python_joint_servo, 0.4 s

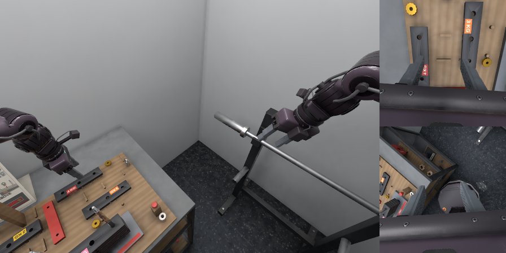R joints 124 77 -114 113 -73 18 -40, 468 -293 356, 21 32 -92, -15 -92 -36, 58. L joints 102 64 -122 82 -62 13 55, 513 412 186, 8 -13 -99, -82 -58 1, 62. Torso joints 836. Base. Camera 137 -6 761, 71 -5 -70, -7 -100 0
right.servo_j([2.164, 1.338, -1.996, 1.970, -1.281, 0.316, -0.690])
right.gripper.move(0.058)
left.servo_j([1.774, 1.109, -2.137, 1.437, -1.076, 0.234, 0.968])
left.gripper.move(0.062)
torso.move(0.836)
base.move(0.000, 0.000, 0.000)

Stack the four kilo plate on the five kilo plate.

right.servo_j([2.164, 1.340, -1.996, 1.971, -1.281, 0.317, -0.691])
left.servo_j([1.522, 0.881, -2.179, 1.001, -0.961, 0.327, 0.902])
